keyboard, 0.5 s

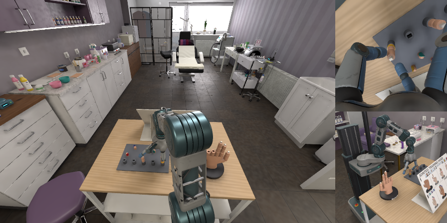R -30 639 447, 0 100 0, -15 0 99, 31, tips 0 -25 157, 124 0 139, 0 25 157, -124 0 138. Base. Camera 752, 0 59 81, 100 0 0

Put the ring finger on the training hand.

> f19
